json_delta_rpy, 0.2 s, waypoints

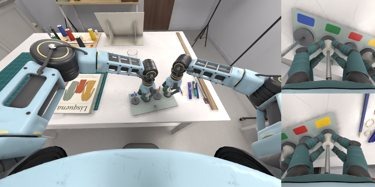R 469 -188 52, -1 1 -100, -7 -100 -1, 16, tips 18 -16 131, 19 16 131, -19 16 131, -19 -16 131. L 434 -39 54, 1 -1 -100, 51 -86 1, 15, tips 19 16 131, 19 -16 131, -19 -16 131, -19 16 131. Base. Head 0 57. Camera 124 -1 562, 54 0 -84, 0 -100 0

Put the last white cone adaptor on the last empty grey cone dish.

{"right": {"position": {"x": -0.7, "y": 1.2, "z": 51.3}, "thumb": {"thumb_x": 0.0, "thumb_y": 0.1, "thumb_z": 0.0}, "index": {"index_x": 0.0, "index_y": -0.1, "index_z": 0.0}, "middle": {"middle_x": 0.0, "middle_y": 0.3, "middle_z": 0.1}, "ring": {"ring_x": 0.0, "ring_y": 0.1, "ring_z": 0.1}}, "left": {"position": {"x": -3.7, "y": 8.7, "z": 88.1}, "grip": 0.19, "thumb": {"thumb_x": 0.0, "thumb_y": 3.0, "thumb_z": 0.0}, "index": {"index_x": 0.0, "index_y": -3.0, "index_z": 0.0}, "middle": {"middle_x": 0.0, "middle_y": -3.0, "middle_z": 0.0}, "ring": {"ring_x": 0.0, "ring_y": 3.0, "ring_z": 0.0}}, "base": {"forward": 0.2, "left": -0.3, "turn_left": 0.0}, "head": {"pan": 0.2, "tilt": -0.1}}
